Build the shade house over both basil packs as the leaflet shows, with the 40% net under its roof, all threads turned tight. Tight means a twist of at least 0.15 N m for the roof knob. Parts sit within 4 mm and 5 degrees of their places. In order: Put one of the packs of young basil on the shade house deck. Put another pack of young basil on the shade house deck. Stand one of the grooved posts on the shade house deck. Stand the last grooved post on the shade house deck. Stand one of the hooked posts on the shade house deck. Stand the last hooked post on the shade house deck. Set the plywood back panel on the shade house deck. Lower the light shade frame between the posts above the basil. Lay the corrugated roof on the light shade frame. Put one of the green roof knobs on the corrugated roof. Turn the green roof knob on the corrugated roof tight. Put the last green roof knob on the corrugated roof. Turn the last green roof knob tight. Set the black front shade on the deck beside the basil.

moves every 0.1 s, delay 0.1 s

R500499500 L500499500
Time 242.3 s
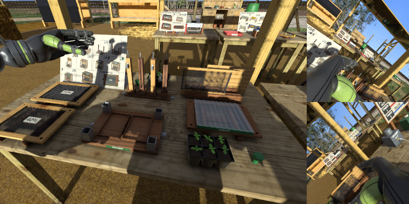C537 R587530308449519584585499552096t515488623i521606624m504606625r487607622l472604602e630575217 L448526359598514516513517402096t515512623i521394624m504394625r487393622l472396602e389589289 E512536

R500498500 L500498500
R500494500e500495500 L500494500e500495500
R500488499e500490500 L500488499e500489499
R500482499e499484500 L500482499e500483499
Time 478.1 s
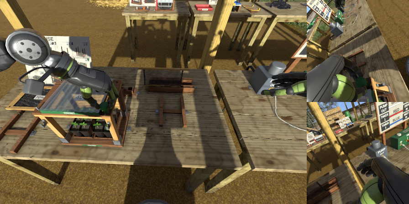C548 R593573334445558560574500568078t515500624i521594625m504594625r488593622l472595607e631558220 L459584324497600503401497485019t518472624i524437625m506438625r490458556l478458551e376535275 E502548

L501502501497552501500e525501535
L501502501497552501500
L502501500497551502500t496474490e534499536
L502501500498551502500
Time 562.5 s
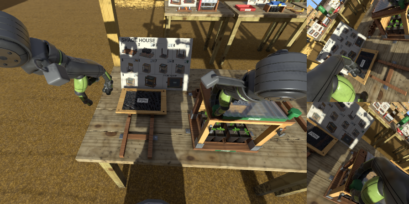C548 R548584320499600498518502598019t514529624i524561624m506565625r490543556l478542551e619528271 L459573322497600502438500421044t516483624i524424625m506424625r490460566l479461560e378518265 E502548

R502499499499543499500e463479531
R502499499499543499500
R502499498499543498500t505523492m499487495e463482524
R502500498499542499500e462477516
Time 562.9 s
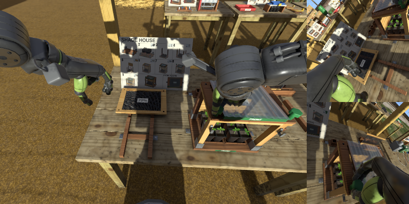C548 R548583320499600499573501569018t512529623i523559623m506566625r490543556l478542551e604519283 L459573322497600502438500421044t516483624i524424625m506424625r490460566l479461560e378518264 E502548

R502500497499543499500e464474510
R502500496499543499500t508523492i499496499e465477507
R502499497500542499500t507524492i499496499m500484494e471485507
R501500496500533500500t501517494i499496499
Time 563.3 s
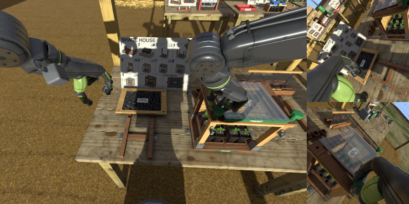C548 R548583320500600499599500512008t519538621i523555622m506566625r490543556l478542551e588509288 L459573322497600502438500421044t516483624i524424625m506424625r490460566l479461560e378518264 E502548

R500500495499516501500t497511496m499486495
R498499494499504501500t497509497i499494499m498486495
hold
Rt497511496i499493498m498486495
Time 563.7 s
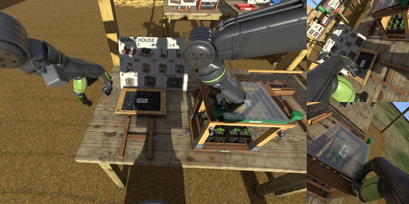C548 R548583320500600499599500489000t520545620i522556623m507563625r490543556l478542551e583507289 L458573321497600502438500421044t516483624i524424625m506424625r490460566l479461560e377518263 E502548

R497500494t497507497i500496498m498488495r500500501
Rt496493501i501505500m499498498r500499502l500500502
Rt495477504i501516502m500509500r500499505l501497505
Rt494472504i501518502m500512500r500498505l500498504
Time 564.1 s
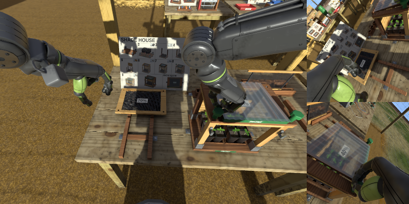C548 R548583320500600499599500490003t521544620i523559624m507565625r490543558l478541552e584507289 L458573321497600502438500421044t516483624i524424625m506424625r490460566l479461560e377518263 E502548

Rt492472503i501514501m500512500l500499503
Rt495483500m500506500r500500502l500500502
Rt499496500m500501500r500500502
Rt501503500r500500502l501500502
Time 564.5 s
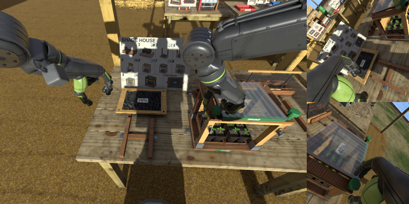C548 R548583319499600499599500490049t514513624i524576625m507577625r490541562l478539557e584508290 L459573322498600502438500421044t516483624i524424625m506424625r490460566l479461560e378518264 E502548

Rr500500502
Rr500500502l501500502
R500499498500500500500
Rr500499501l500500501
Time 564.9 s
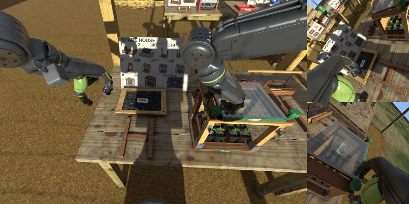C548 R548584319499600498599501490044t515517624i524576625m507576625r490541565l479539559e584508290 L459573322497600502438500421044t516483624i524424625m506424625r490460566l479461560e378518264 E502548

Rr500499501
R501499499
hold
R502500499
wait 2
